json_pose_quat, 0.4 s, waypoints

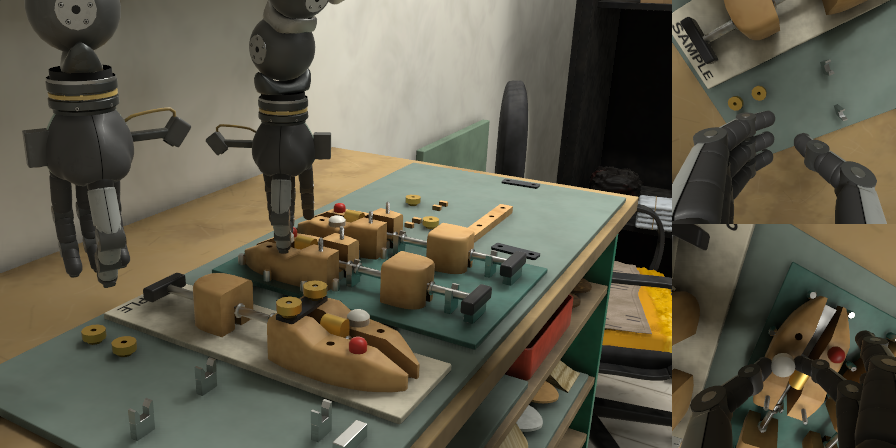R 592 65 977, 0 0 -100, 50 -86 0, 19, tips 0 -20 145, 23 78 145, 0 17 146, -23 86 142. L 596 351 1038, 0 0 -100, -88 47 0, 20, tips 0 19 145, 23 -18 147, 0 -18 147, -23 -18 147. Base. Camera 52 790 1320, 51 -79 -34, -84 -54 1
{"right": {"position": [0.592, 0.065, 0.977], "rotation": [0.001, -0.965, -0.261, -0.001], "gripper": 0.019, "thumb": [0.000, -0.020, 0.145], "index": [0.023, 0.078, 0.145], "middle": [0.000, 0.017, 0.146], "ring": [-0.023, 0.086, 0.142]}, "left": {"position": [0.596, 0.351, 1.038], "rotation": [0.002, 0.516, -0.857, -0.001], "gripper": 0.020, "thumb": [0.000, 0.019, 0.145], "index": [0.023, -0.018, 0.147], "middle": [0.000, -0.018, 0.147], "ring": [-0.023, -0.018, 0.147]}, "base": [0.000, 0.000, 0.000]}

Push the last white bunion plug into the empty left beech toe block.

{"right": {"position": [0.592, 0.065, 0.971], "gripper": 0.004, "thumb": [0.000, -0.013, 0.142], "middle": [0.000, 0.005, 0.141], "ring": [-0.023, 0.087, 0.141]}, "left": {"position": [0.596, 0.350, 1.039], "rotation": [0.000, 0.515, -0.857, -0.001], "gripper": 0.019, "middle": [0.000, -0.017, 0.147]}}
